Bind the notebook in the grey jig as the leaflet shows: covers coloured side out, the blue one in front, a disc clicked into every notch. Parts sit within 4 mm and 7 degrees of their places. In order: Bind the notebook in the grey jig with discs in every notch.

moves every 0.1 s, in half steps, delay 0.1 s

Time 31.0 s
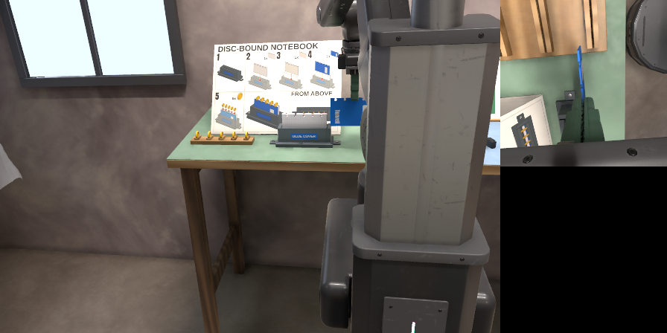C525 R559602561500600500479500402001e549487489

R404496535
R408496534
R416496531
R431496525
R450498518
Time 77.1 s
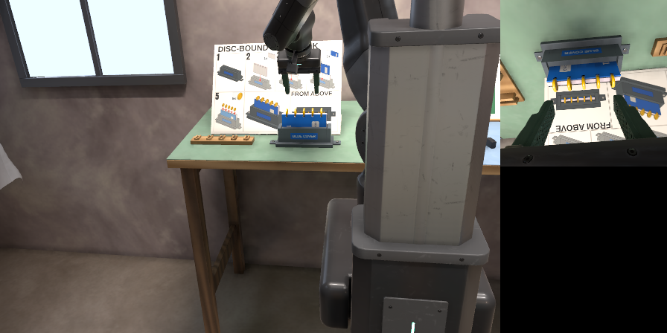C525 R529596567509590543402500520070e537482475

hold
hold
hold
hold
hold
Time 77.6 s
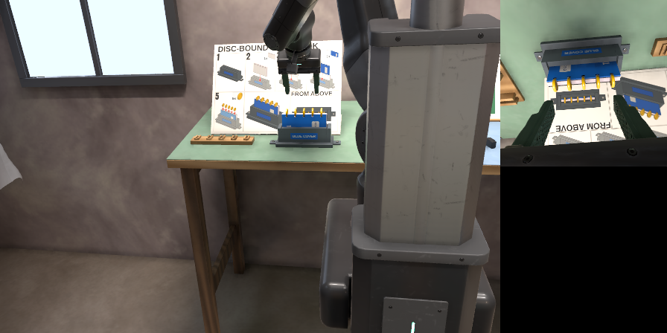C525 R529596567509590543402500520070e537482475

done
